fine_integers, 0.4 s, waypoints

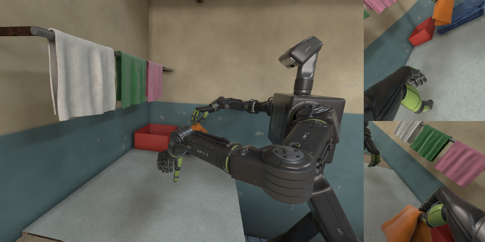R 495 -216 249, 40 25 -88, 75 47 47, 2, tips 11 35 125, 21 50 126, 6 54 127, -13 48 122, -28 49 109. L 506 226 132, 5 -7 -100, -61 79 -8, 49, tips 14 -15 125, 21 -79 125, 4 -79 125, -13 -80 121, -28 -82 109. Base. Camera 325 858 487, 23 -95 -21, -97 -24 4
49477,-21551,24921,13700,24871,6189,243,1065,3472,12460,2086,5015,12558,644,5415,12721,-1265,4773,12208,-2790,4872,10876,50627,22628,13193,-10006,29531,-1289,4949,1447,-1468,12466,2116,-7940,12549,419,-7894,12520,-1256,-8006,12135,-2760,-8152,10903,0,0,0

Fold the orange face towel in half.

49479,-21544,24930,13703,24870,6184,0,1983,7323,10530,1865,2911,11521,509,3957,11954,-1252,4716,12183,-2775,4859,10870,50624,22646,13191,-10008,29535,-1304,4941,1453,-1473,12468,2113,-7932,12547,416,-7956,12516,-1252,-8035,12131,-2746,-8096,10888,13,2,1
